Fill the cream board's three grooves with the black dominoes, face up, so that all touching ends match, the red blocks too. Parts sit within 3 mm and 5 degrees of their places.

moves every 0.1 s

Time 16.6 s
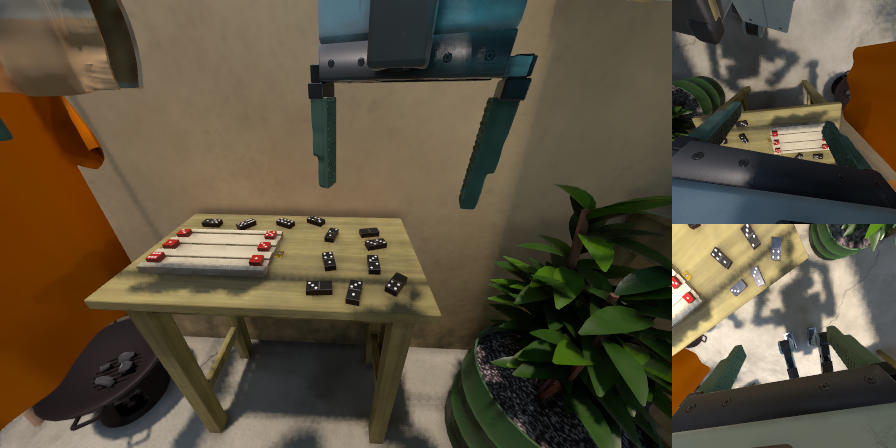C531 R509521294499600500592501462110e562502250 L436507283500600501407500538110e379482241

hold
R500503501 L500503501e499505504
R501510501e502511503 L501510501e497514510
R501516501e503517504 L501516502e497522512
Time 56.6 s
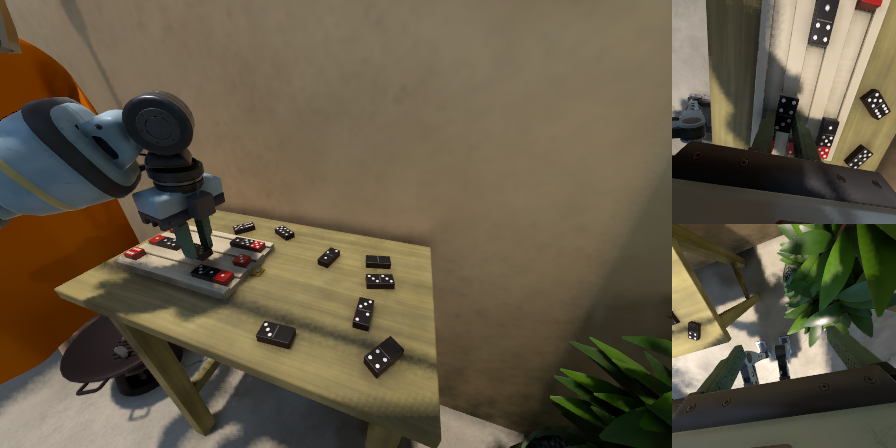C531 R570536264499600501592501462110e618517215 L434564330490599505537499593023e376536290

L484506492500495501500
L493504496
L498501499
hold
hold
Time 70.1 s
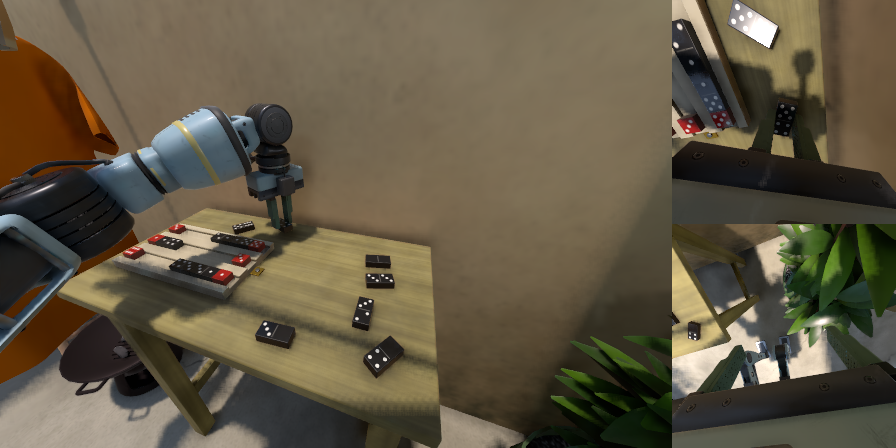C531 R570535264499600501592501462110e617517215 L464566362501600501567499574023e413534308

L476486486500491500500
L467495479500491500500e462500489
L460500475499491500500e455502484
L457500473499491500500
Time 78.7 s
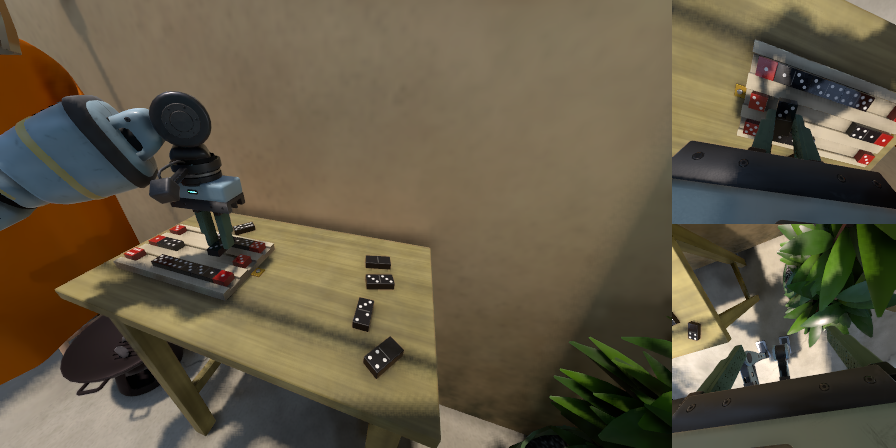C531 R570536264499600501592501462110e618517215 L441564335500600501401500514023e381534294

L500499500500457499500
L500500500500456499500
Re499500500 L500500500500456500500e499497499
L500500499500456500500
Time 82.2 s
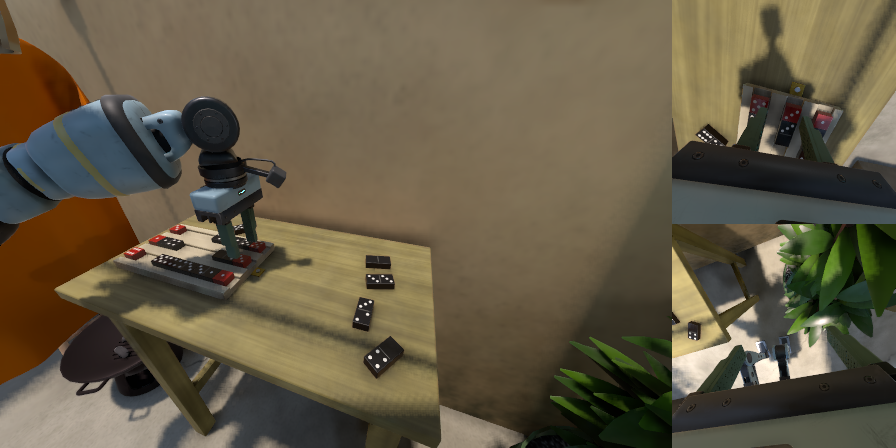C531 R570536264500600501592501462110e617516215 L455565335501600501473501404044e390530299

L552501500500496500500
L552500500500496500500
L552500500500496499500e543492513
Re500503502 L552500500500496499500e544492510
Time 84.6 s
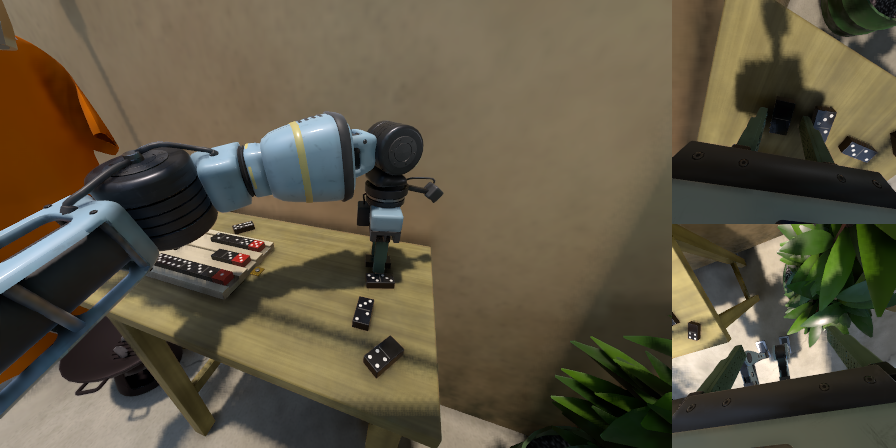C531 R570535264499600501592501462110e617517215 L517573335501600500491500400039e445528308

L500501500500500500461
hold
hold
hold
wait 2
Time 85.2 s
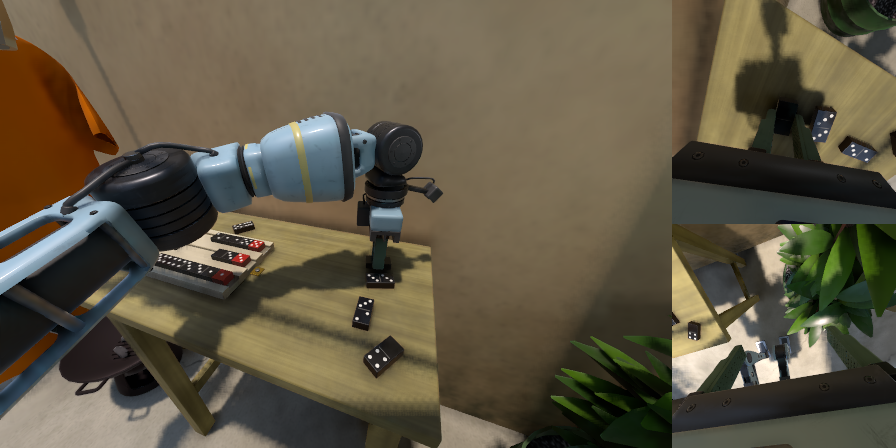C531 R570535264499600501592501462110e617517215 L517573335501600500491500400023e445529308

L500491500
L499481500500501500500
L493475500500508500500
L484477501500516500500
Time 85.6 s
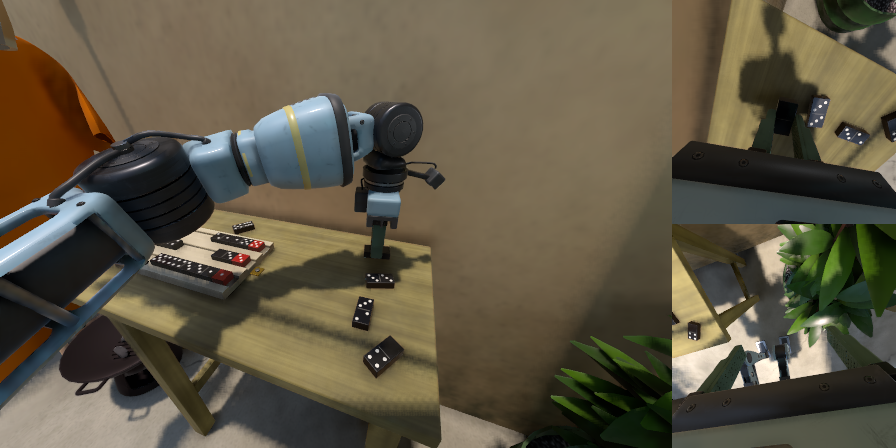C531 R570535264499600501592501462110e617517215 L515565335501600500483500401023e445526308

L471486502500519500500e472492502
L459495503500519500500e459497503
L451500503500519500500e452503503
L446500503499520500500e449505500
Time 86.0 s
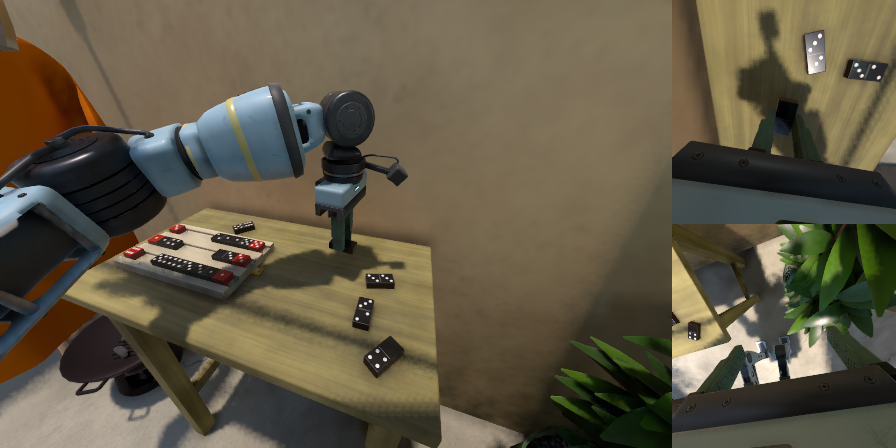C531 R570535264499600501592501462110e617517215 L496563336501600501455501411023e429525308

L445500503499520500500
L445499502500519500500
L445500502500519501500
L445500503500519501500
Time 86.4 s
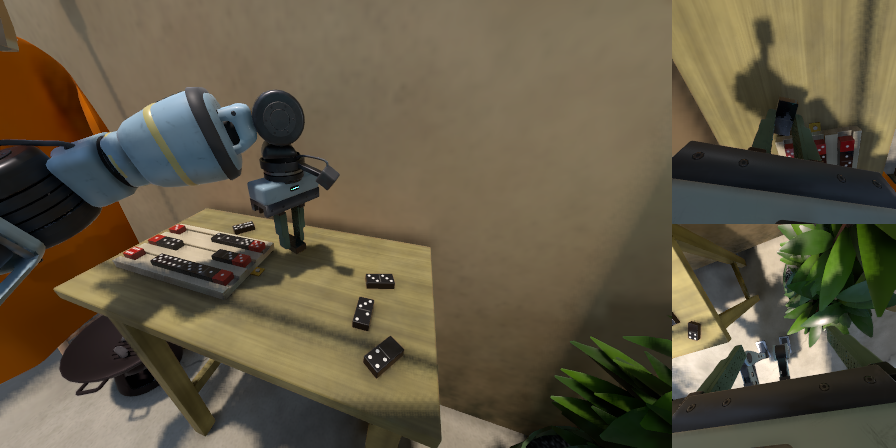C531 R570535264499600501592501462110e617517215 L475563337501600501434501425023e407528306

L445500503500520501500e456507486
L445500503500520500500e458505482
L445499503499519500500e461506481
L445500502499519501500e464507480
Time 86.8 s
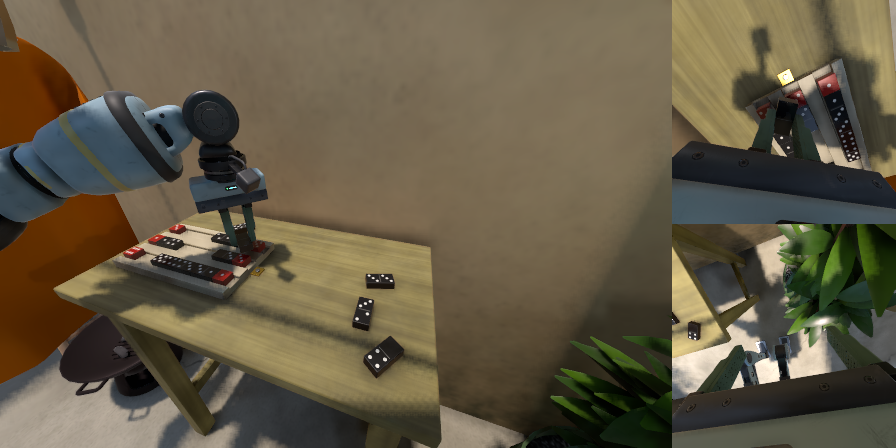C531 R570535264499600501592501462110e617517215 L448563338501600500413501451023e389531298

L450500502500520501500
L457499502500520500500
L468500502500520500500
L480500502500521501500
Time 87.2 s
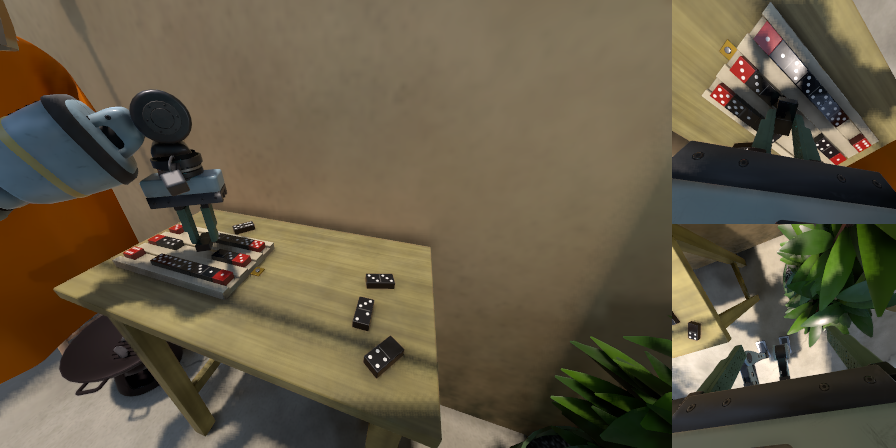C531 R570535264499600501592501462110e617517215 L431563338501600501402501479023e377534291

L491500501500527501500
L498500500500534500500
L500500500500539500500e499500500
L500500500500543500500
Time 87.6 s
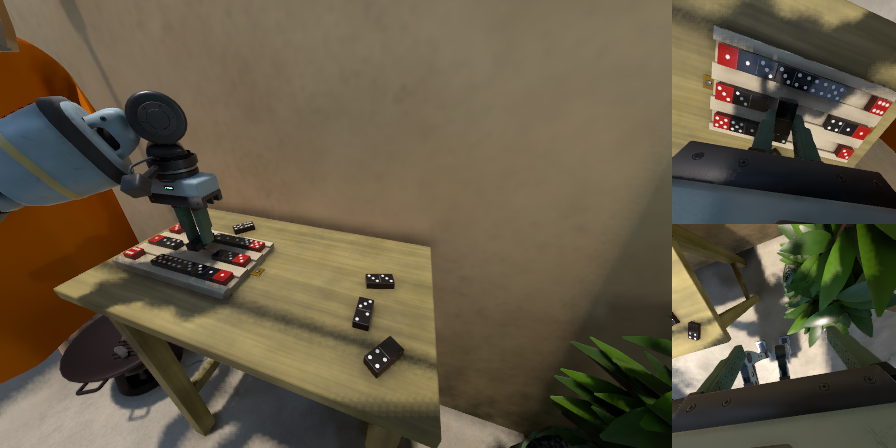C531 R570535264499600501592501462110e617517215 L430563339501600501405501531023e376535290

L500499500500544500500
L500500500500544500500e500500501
L501500500500544500500
L500500500500544500500
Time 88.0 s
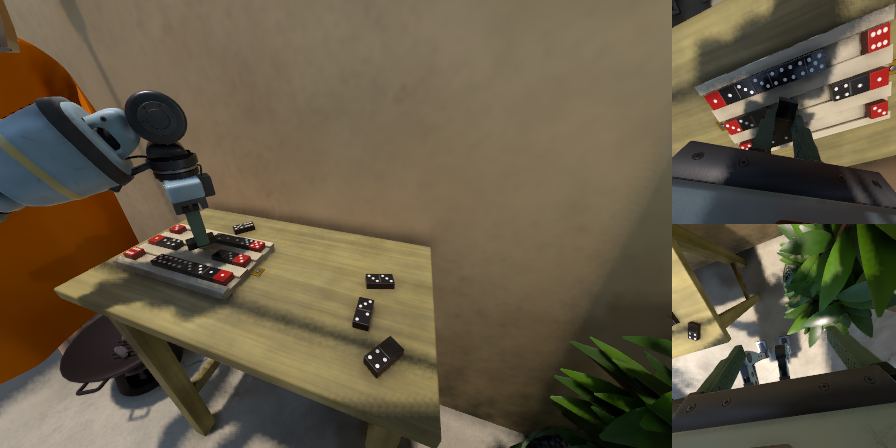C531 R570536264499600500592501462110e617517215 L430563339501600501444500583023e376536290

L500500500500544500500e500499501
L500500500500543500500
L500499500500541500500
L500501500500538500500
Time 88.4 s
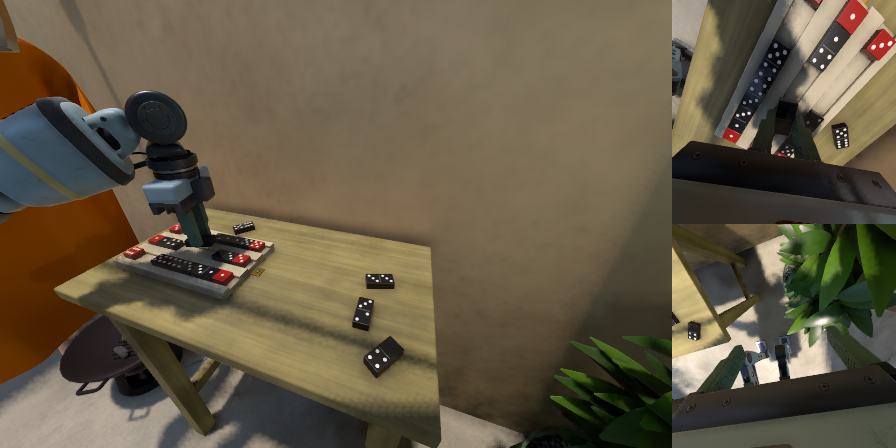C531 R570535264499600501592501462110e617517215 L430563339501600500504500600023e376536291

L500504500500531500500
L500507500500522500500
L500506500500512500500
hold
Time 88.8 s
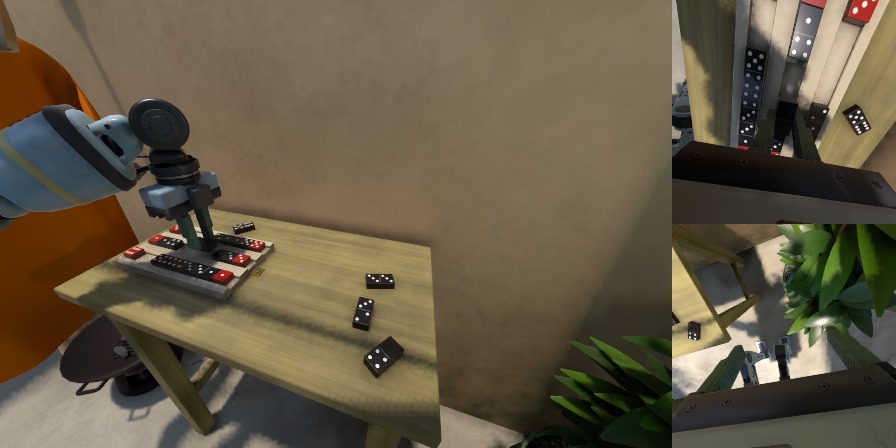C531 R570535264499600501592501462110e617517215 L430565339501600500531499595023e376537291

hold
hold
L501503500500499500504
L501507499
L501509499e496500497
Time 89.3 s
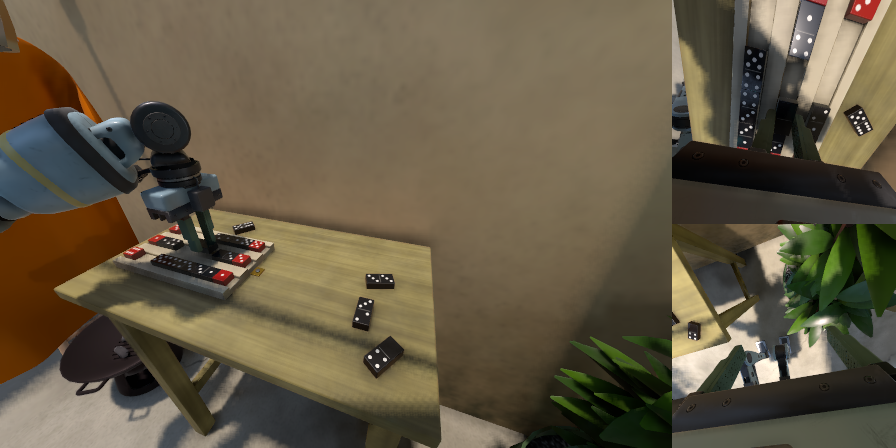C531 R570535264499600501592501462110e617517215 L430567338501600500531499595023e376538290

L501509500
L502507500
L502506499
hold
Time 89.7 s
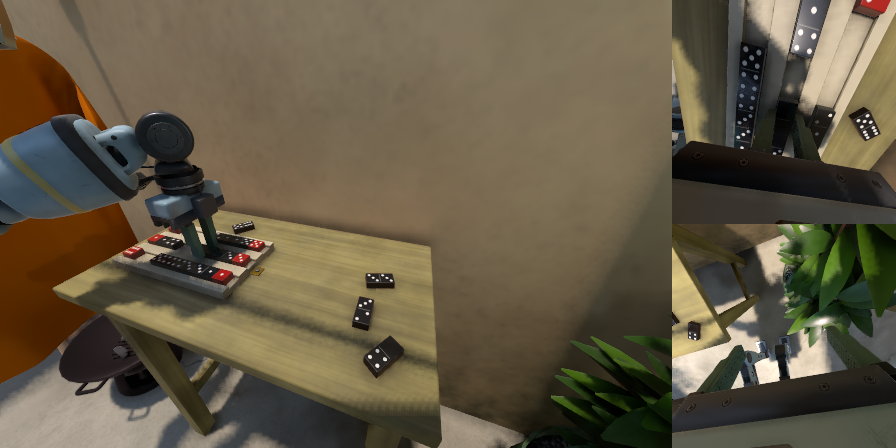C531 R570535264499600500592501462110e617517215 L431570338501600501530499595023e375538290

hold
L500500499500500500500
hold
L500500500500500500510
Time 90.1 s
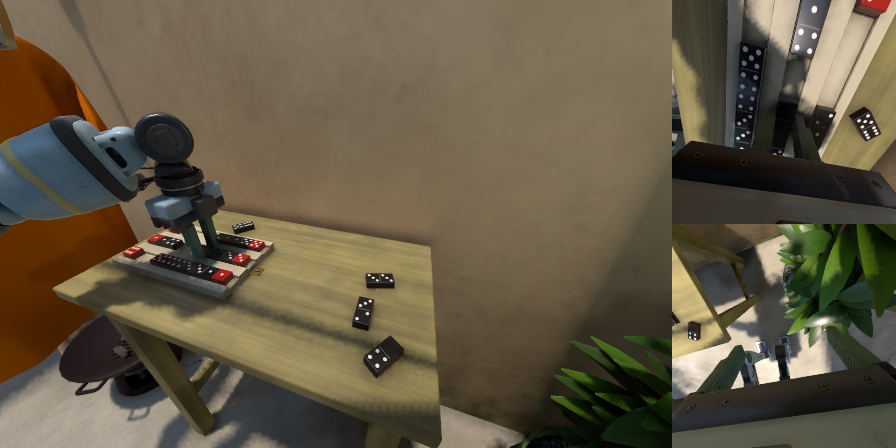C531 R570535264499600500592501462110e617517215 L431570338501600501531499595023e375538290

L501500500500500500509
hold
L500500500
L499499500
L500492500
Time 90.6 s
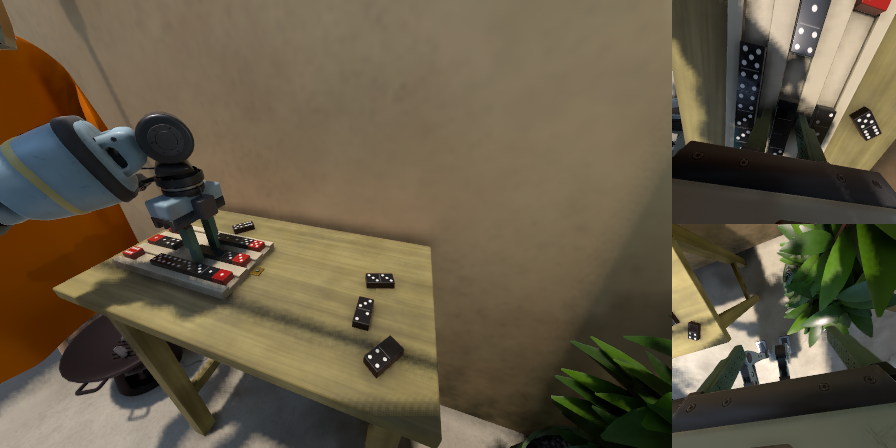C531 R570535264499600501592501462110e617517215 L431570338501600501531499595032e375538290

L502485499500499500512
L510486494500495500500
L519491487500490500500
L531496481500487500500
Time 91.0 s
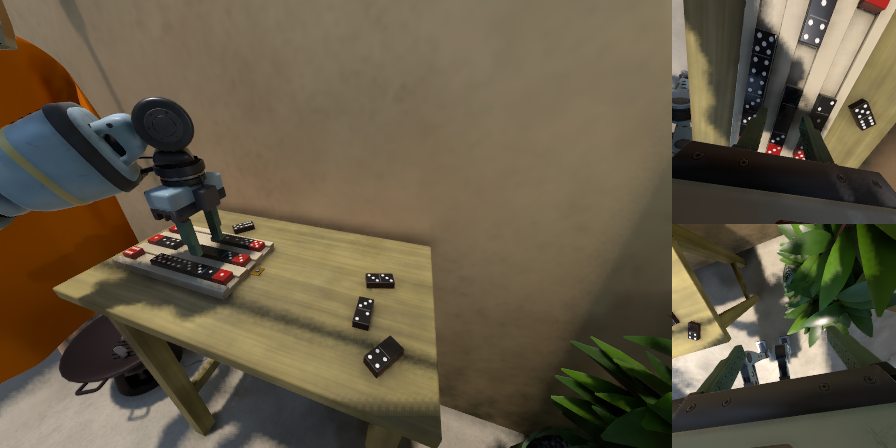C531 R570535264499600501592501462110e617517215 L434565336501600501526499597044e377536291

L539499476500487500500e515493511
L543501473500487500500e518492512
L543500473500487500500e520493513
L542500474499487499500e524493514
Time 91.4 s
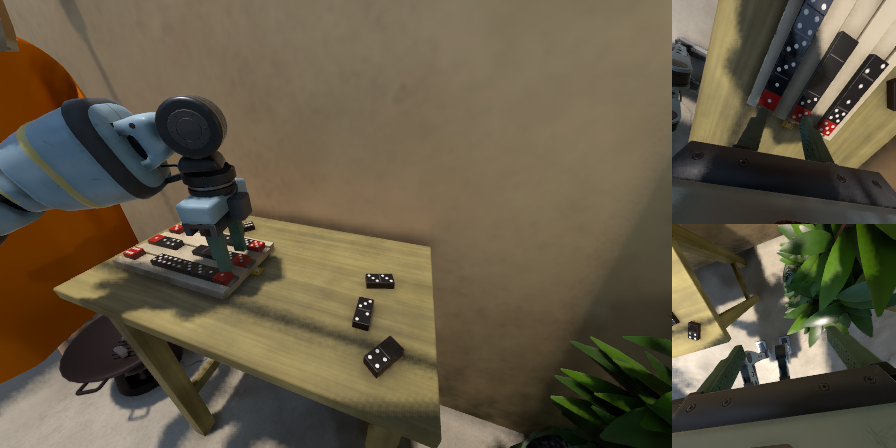C531 R570535264500600501592501462110e617517215 L453565325500600502504498600044e385533297

L542500474499487499500e526492514
L543501473500487500500
L543501473500487500500
L542500473500487500500
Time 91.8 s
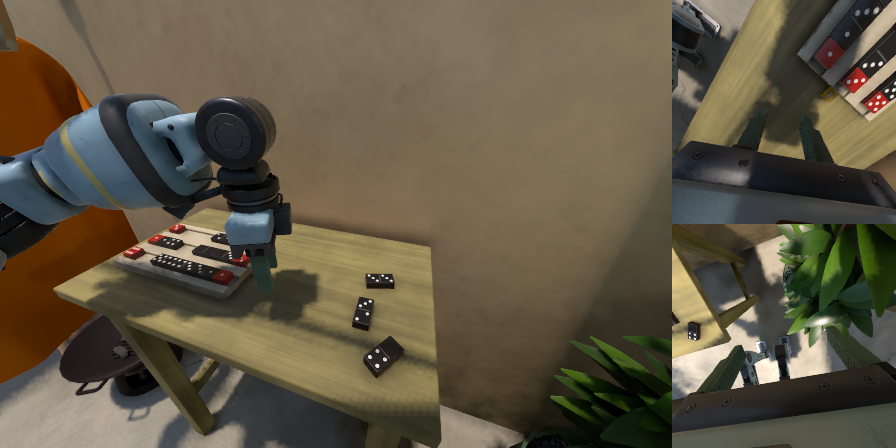C531 R570535264500600500592501462110e617517215 L472565313500600501484499599044e398530303

L543500473500486499500e537490512
L543500473500487499500e538488508
L542500473499487500500e541489507
L543500474499487500500e543490505
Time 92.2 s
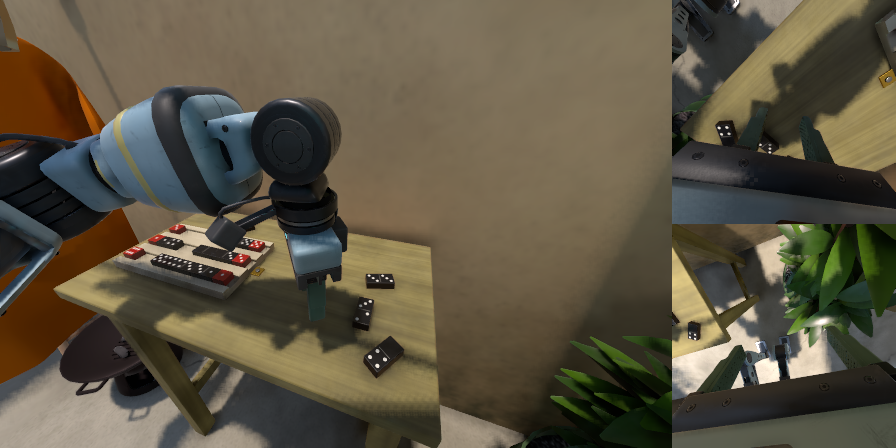C531 R570535264500600500592501462110e617517215 L490565301500600501465499594044e416525307

L543501474500487499500e542489502
L539502475500487499500
L533503479500487500500
L524504485500490500500
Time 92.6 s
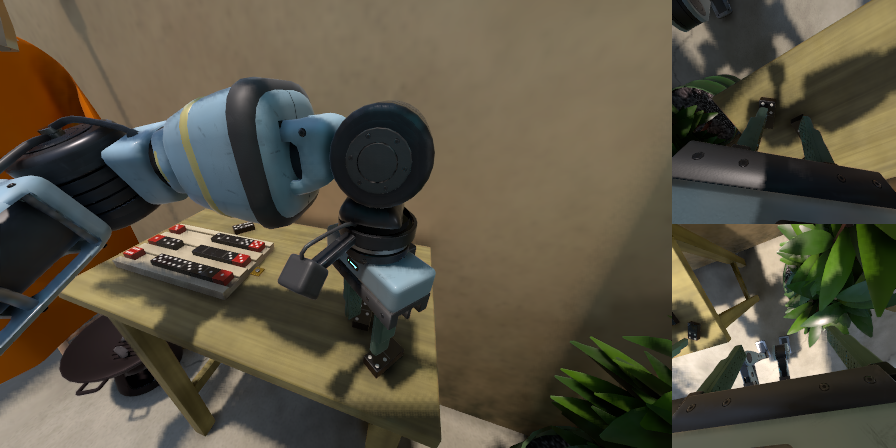C531 R570535264500600500592501462110e617517215 L506566292500600501449500586044e433522308

L516505491500493499500
L507504495500496499500
hold
L500500500
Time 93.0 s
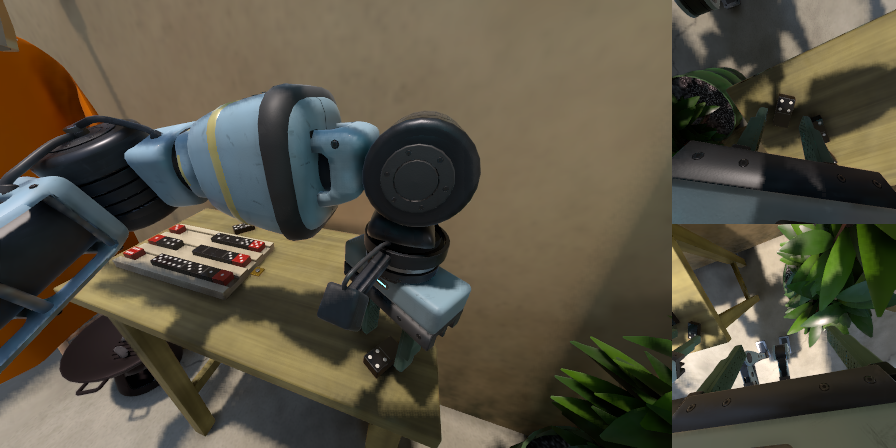C531 R570535264499600501592501462110e617517215 L512567289501600501442500581044e438521307

hold
L500501500
L501508501
L501515501499500500500
L501515501
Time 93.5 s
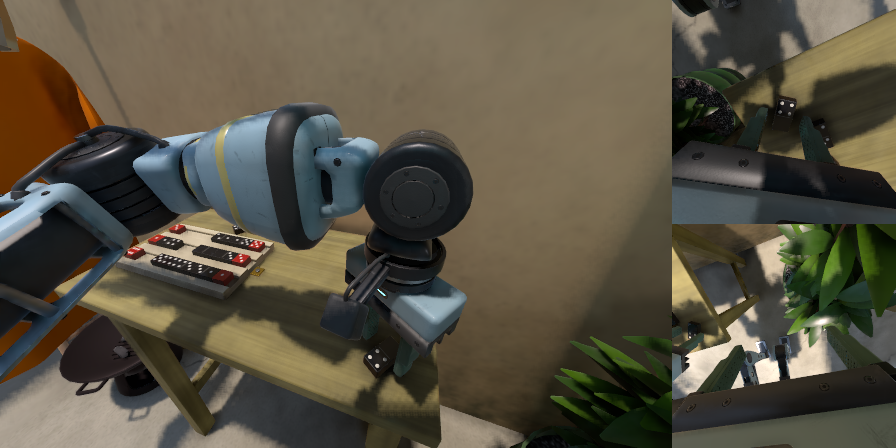C531 R570535264499600501592501462110e617517215 L512571289500600500442500581044e438524308

L500510501
hold
L500501500
L500500500500500500460
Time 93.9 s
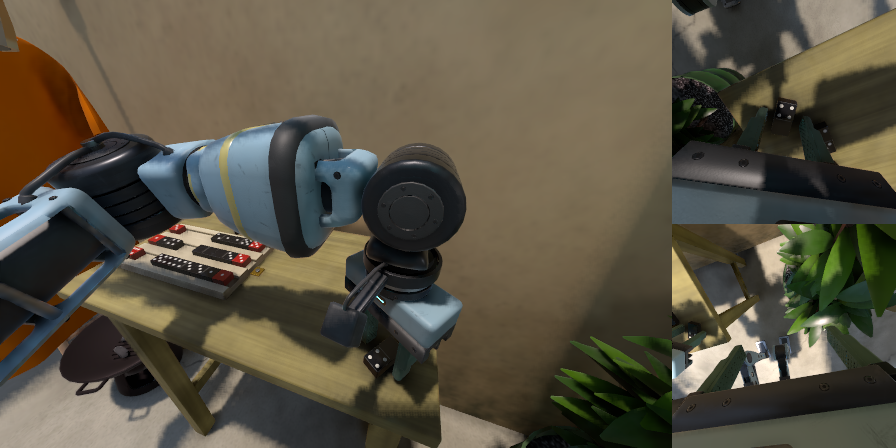C531 R570535264499600501592501462110e617517215 L512573289501600500442501581044e438525308

L500500500500500500460
L500500500500500500460
L500500500500500500473
hold
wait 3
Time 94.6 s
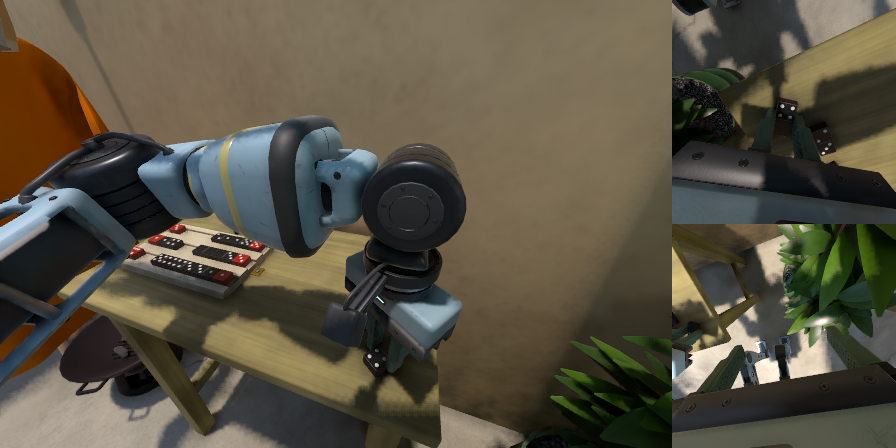C531 R570535264499600501592501462110e617517215 L512573289501600500442501581023e438525308

L500491500
Re500500500 L499481500500501500500e499487497
L494476503500505500500
L487478508500509500500
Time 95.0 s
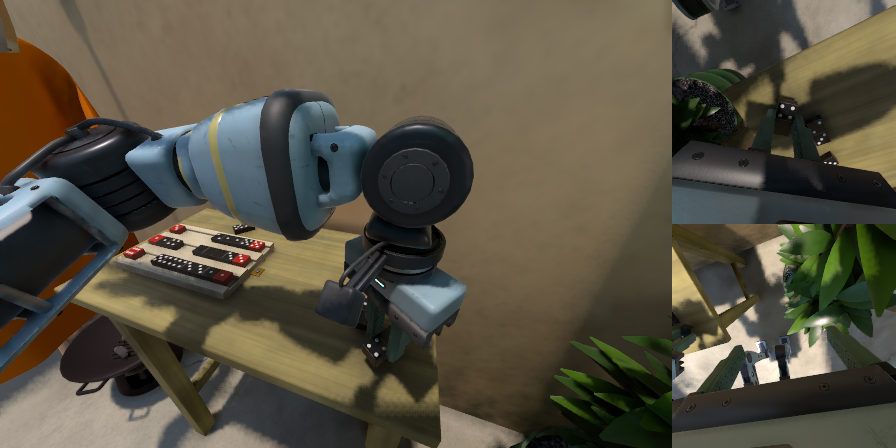C531 R570535264499600501592501462110e617517215 L511567290501600500444500583023e436521307

L476488515500511500500
L466496521500512500500
L458500524500512500500
L455500526500512500500e454508497
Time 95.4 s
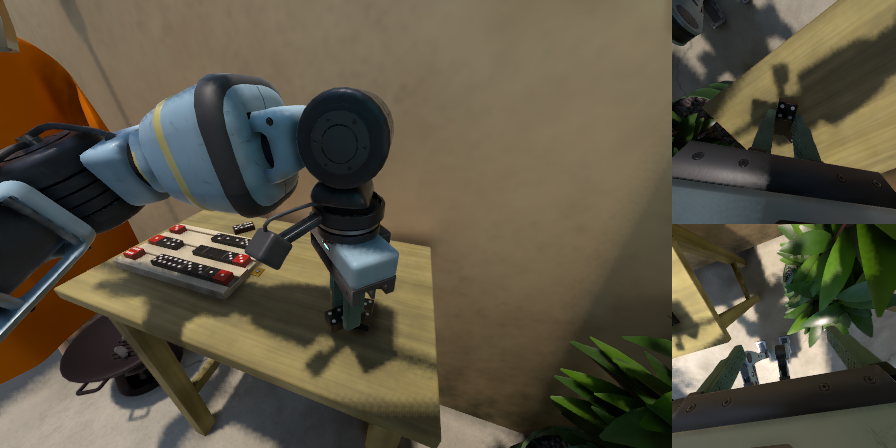C531 R570535264499600501592501462110e617517215 L497564297501600500460501592023e422524308

L454499527501512501500
L454499527501511501500
L454500527500511501500
L453500527500512500500
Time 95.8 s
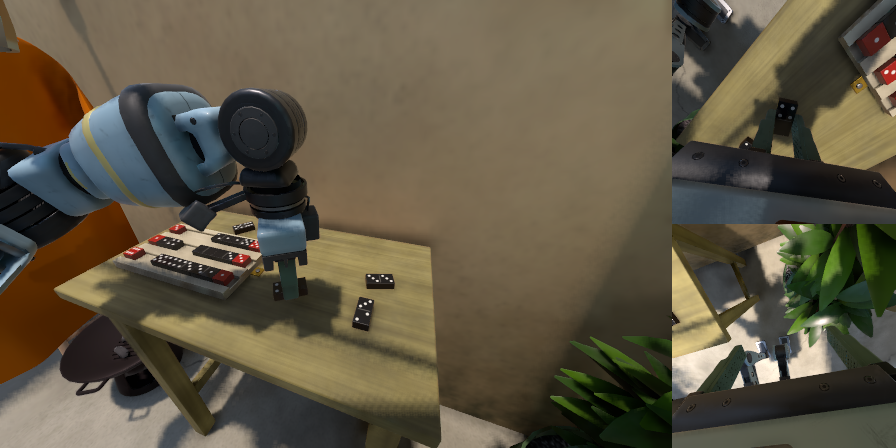C531 R570535264499600501592501462110e617517215 L477563309501600500476500597023e403529305

L453499527500512500500e461508486
L454499527500512501500e465505484
L455500527500512501500
L454500527501512500500
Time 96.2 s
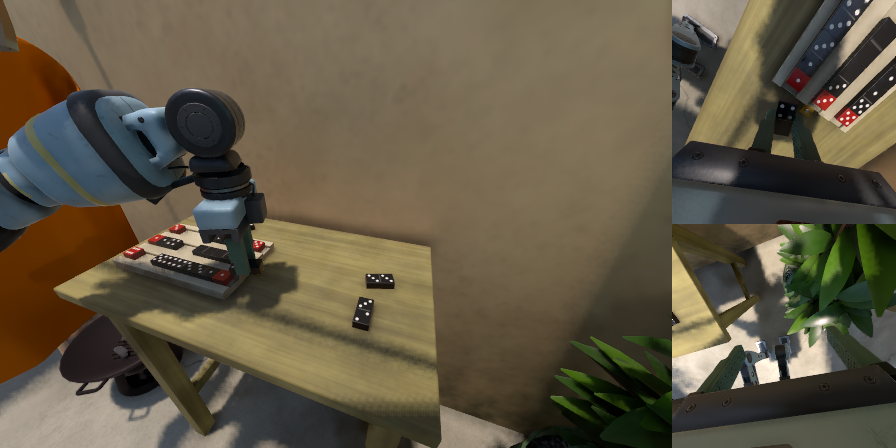C531 R570535264499600501592501462110e617517215 L457563321501600500494500600023e387532298

L454500527501512500500
L454499526500512501500
L454499527500512501500
L455500526500512501500e484502488
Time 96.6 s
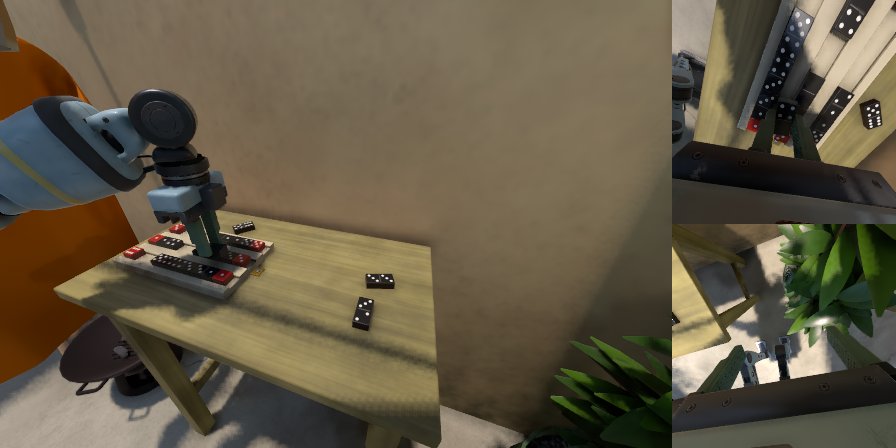C531 R570535264499600501592501462110e617517215 L436563332501600500512500599023e377536291

L458502524500512500500e487500489
L464502521501511500500
L474505516501509500500
L484506510500507501500
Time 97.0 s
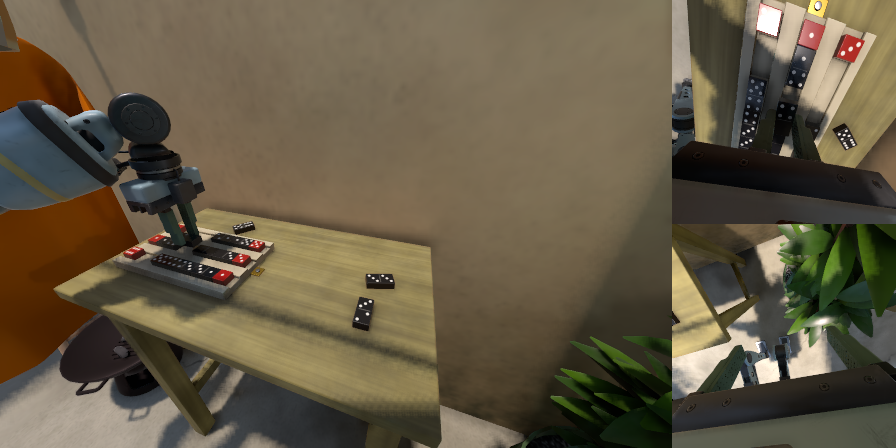C531 R570535264499600501592501462110e617517215 L421564341501600501528499596023e373537287

L493503505500504501500
L498501501
hold
hold
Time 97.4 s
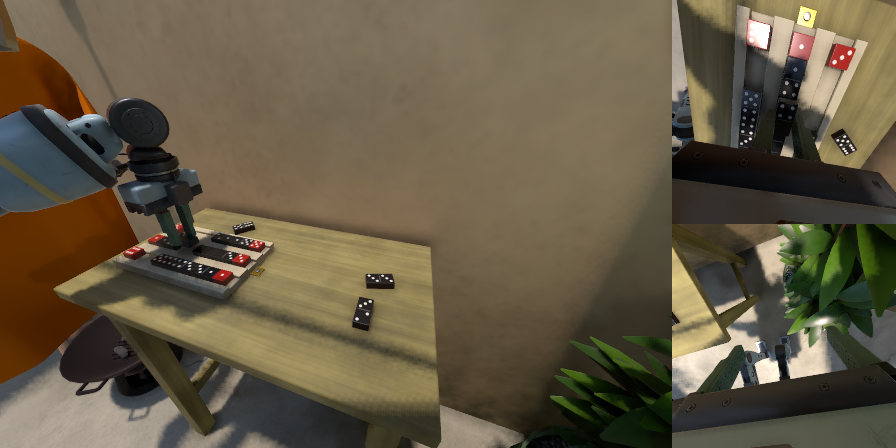C531 R570535264499600501592501462110e617517215 L419565342500600501531499595023e372538287

L501501500500500499504
L501503500
L501506499
L500508499
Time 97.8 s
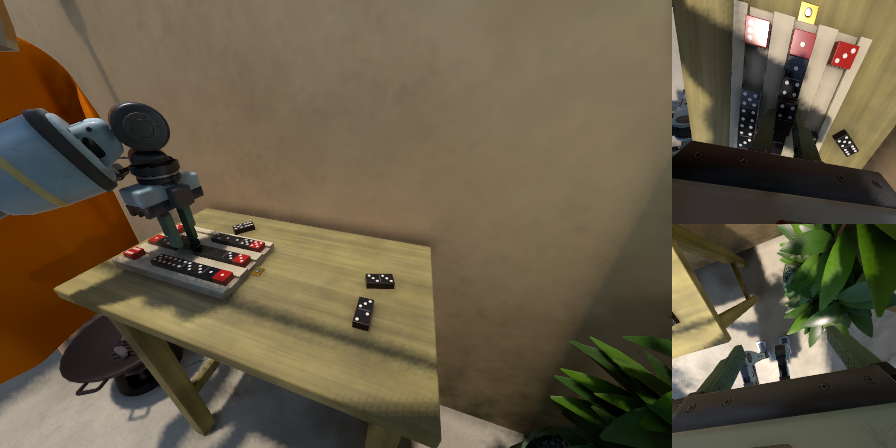C531 R570535264499600501592501462110e617517215 L419567342501600501531499595023e372538287

L500508500
L500507500
L500505500
L500504500
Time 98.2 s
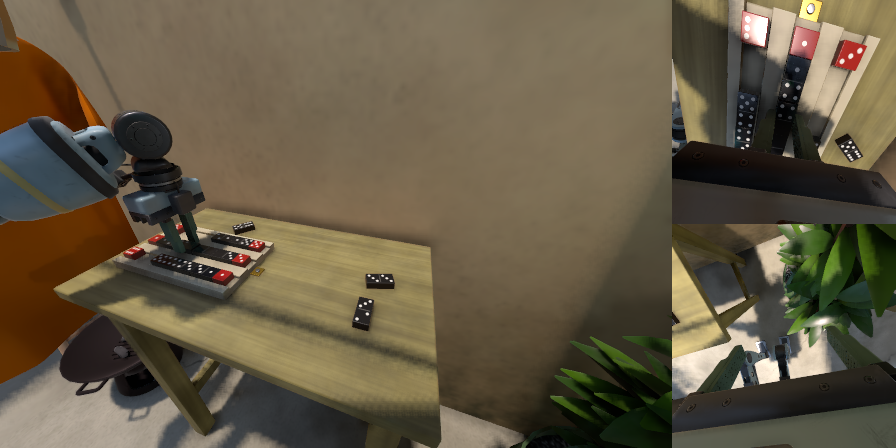C531 R570535264499600501592501462110e617517215 L419570342501600501531499595023e371539286

hold
hold
L500500500500500500510
L500500500500500500509
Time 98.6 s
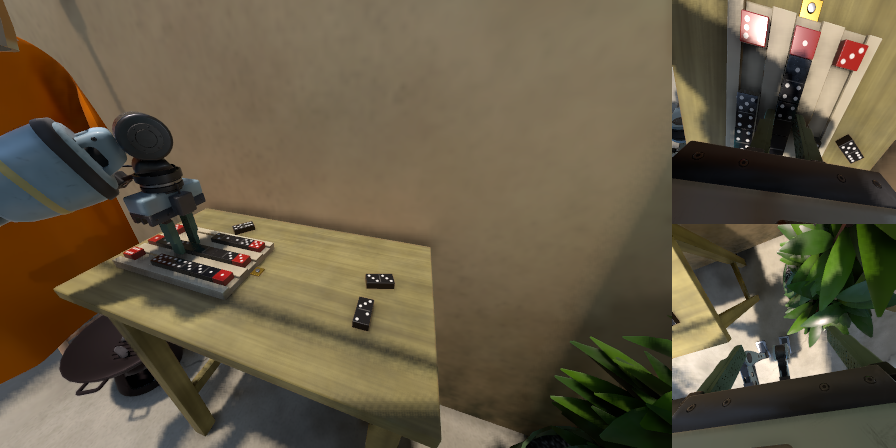C531 R570535264499600501592501462110e617517215 L419570342501600501531499595032e371539286

hold
hold
L500499500
L500492500
L502485499500501500512
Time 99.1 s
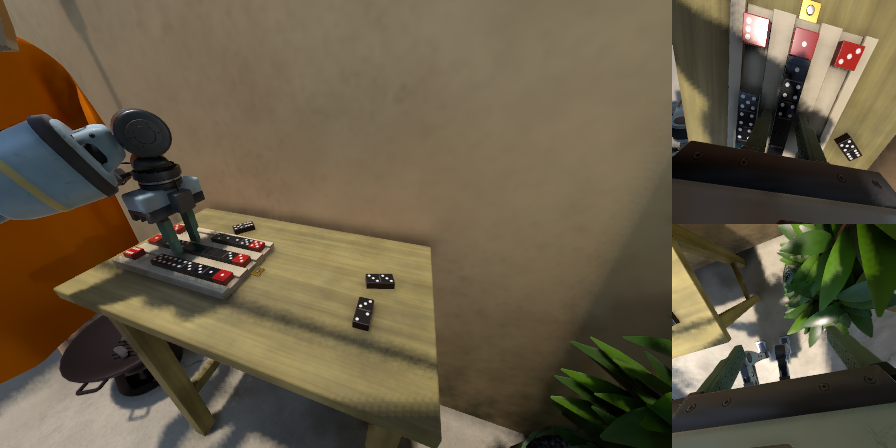C531 R570535264499600500592501462110e617517215 L419569342501600501531499595032e372539286

L510486496500508500500
L519491492500516500500
L530496487500519500500
L539499484500520500500e511494510
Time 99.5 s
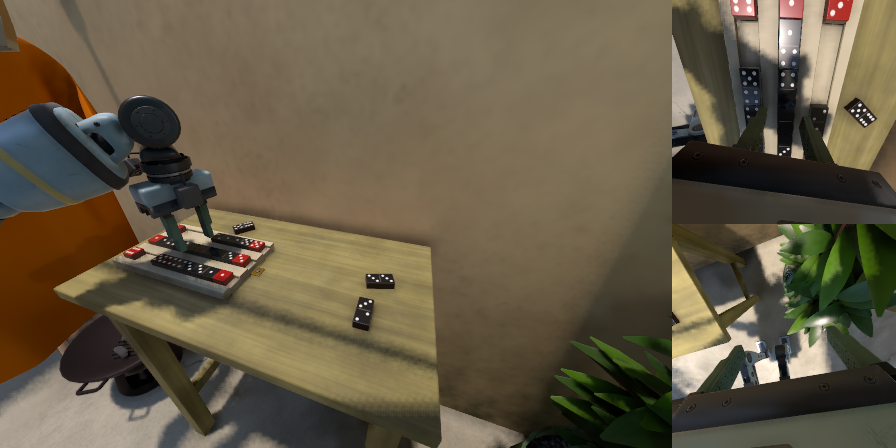C531 R570535264500600500592501462110e617517215 L429565338501600501552499585044e375537289

L542501482500519500500
L541500482500519500500
L541500482500520500500
L542500482500520500500
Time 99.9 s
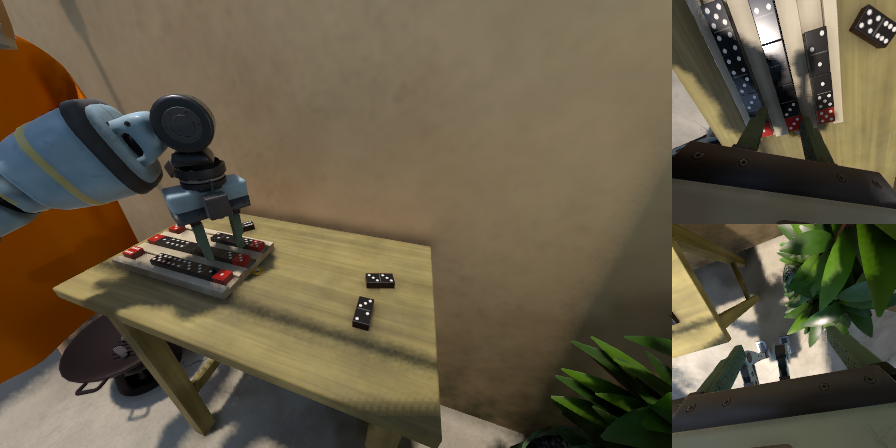C531 R570535264500600500592501462110e617517215 L447564330500600501575499566044e382535295

L543501482500519500500
L543501482499519499500e527494515
L541500482499519499500
L541499482500520500500
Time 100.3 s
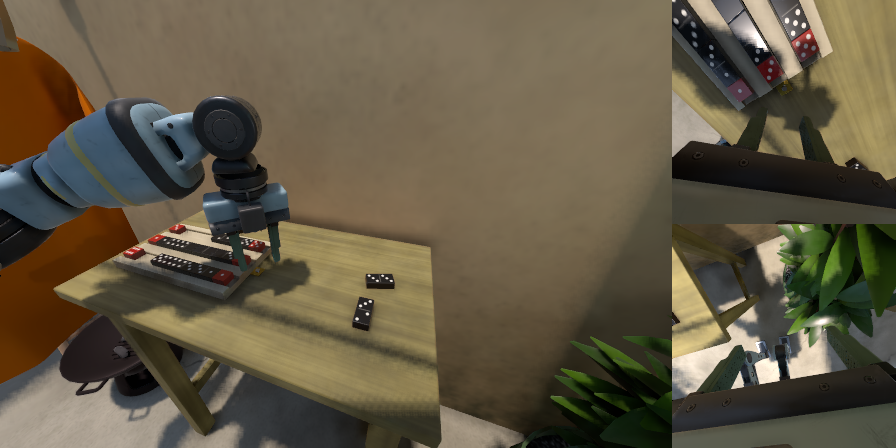C531 R570535264500600501592501462110e617517215 L466565322501600501591499542044e393533302

L542501482500520500500
L542501482500519500500e534496512
L541500482500519500500e535493510
L542499482500519500500
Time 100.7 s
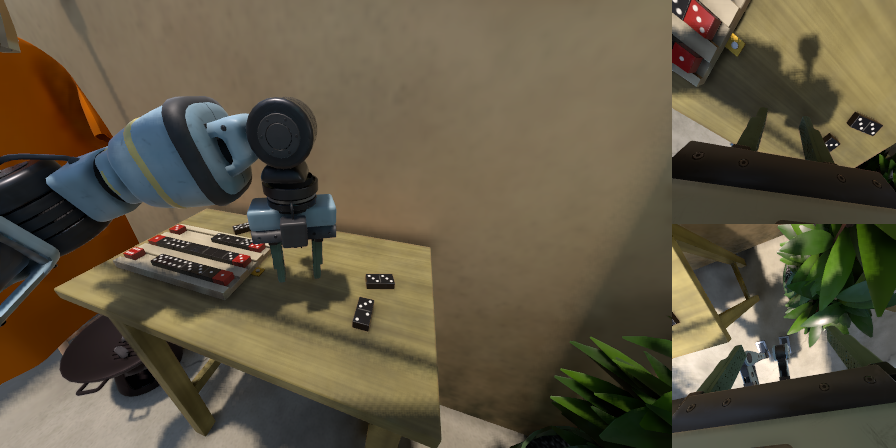C531 R570535264500600501592501462110e617517215 L482565316500600501599500517044e409532307

L542500482500519499500
L541500482500519499500
L537502484500519500500
L533503486500519500500e532497501
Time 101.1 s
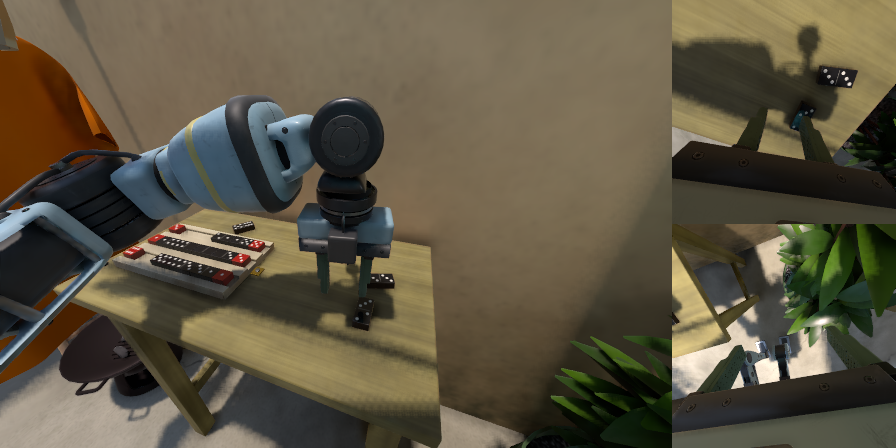C531 R570535264500600500592501462110e617517215 L499565308500600501599500488044e425531310

L524505489499516500500
L515505493500511499500
L507505497500505499500
hold
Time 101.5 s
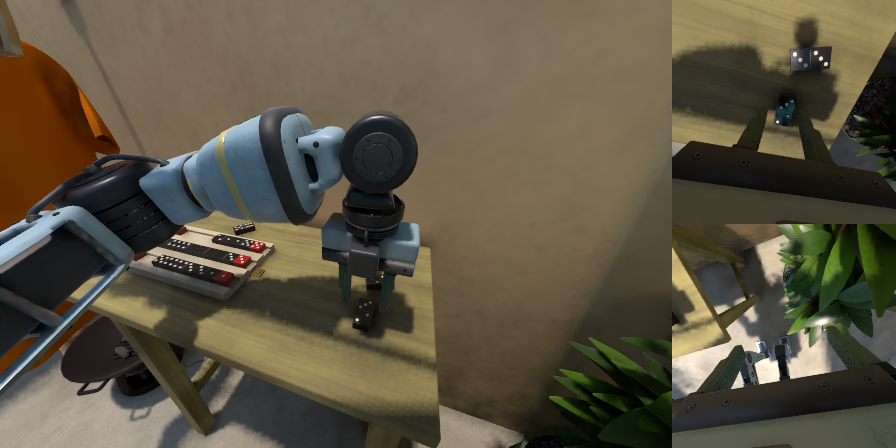C531 R570536264499600500592501462110e618517215 L507568305501600500596499471044e432532310

L500500500500500500500
hold
L500501500
L500508500
L500515500
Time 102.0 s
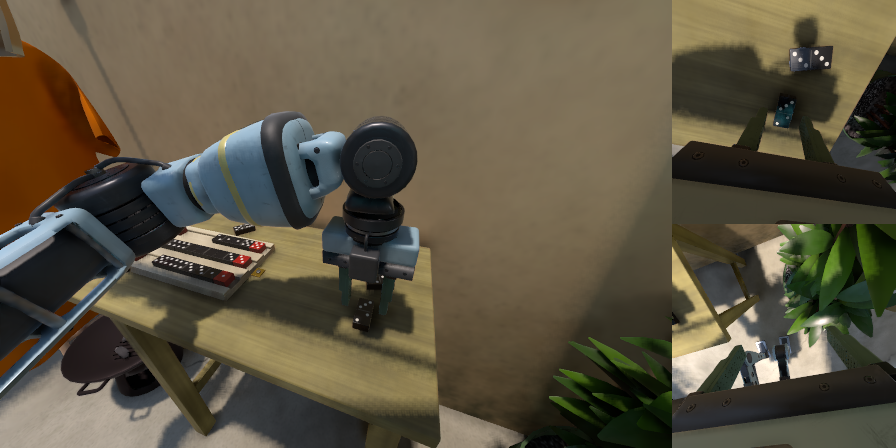C531 R570536264499600501592501462110e618517215 L507570305501600500596499471044e432533310

L500515500
L500510500
L500505500500501500500
hold
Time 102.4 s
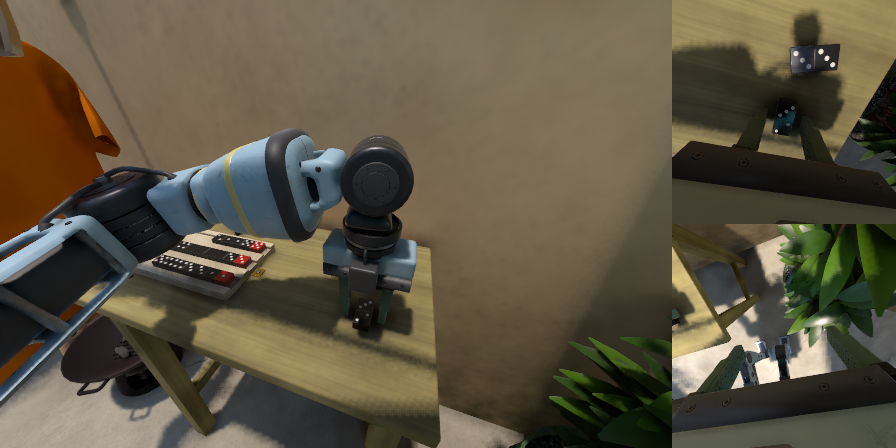C531 R570536264499600501592501462110e618517215 L507574305501600500595500470044e432536311

hold
L500499500500500500460
L500500500500500500460
L500500500500500500463
